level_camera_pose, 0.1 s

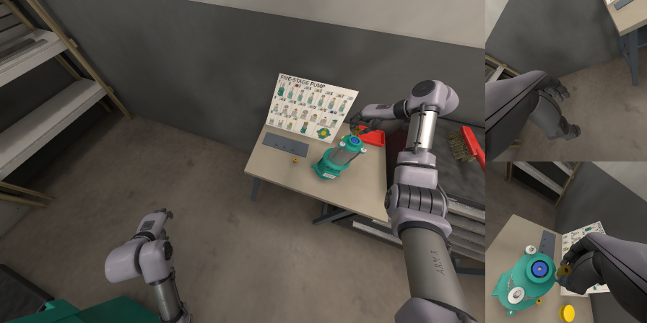R 478 523 441, 0 100 -1, -74 0 67, 16, tips 14 32 124, 22 63 124, 5 62 124, -11 40 62, -27 38 56. L -286 659 82, -5 100 -2, 12 -1 -99, 60, tips 15 -10 125, 24 -84 126, 5 -84 125, -14 -85 122, -36 -84 109. Base. Camera 1574, 0 87 49, 100 0 0
R619631360500600499426500567016t500500500i500500500m500500500r500500500l500500500 L429665270495600498512499401060t500500500i500500500m500500500r500500500l500500500 B500500500

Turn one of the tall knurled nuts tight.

R619631360500600499455500589001t504525490i499487496m500487495r500500497l500500498
